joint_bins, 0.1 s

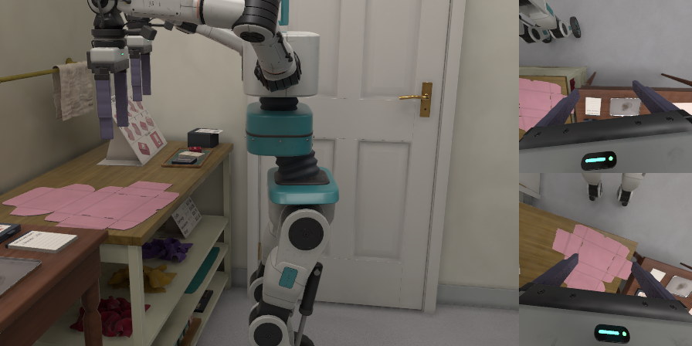R joints 113 8 -90 79 112 -97 73, 440 16 362, 0 0 -100, 0 100 0, 128. L joints -18 115 24 90 114 -95 10, 407 485 353, 0 0 -100, 0 100 0, 128. Torso joints 389. Base. Camera 111 1664 577, -1 -96 -26, -100 1 1

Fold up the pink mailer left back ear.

128 128 128 128 128 128 128 255 128 128 128 128 128 128 128 255 128 128 128 119
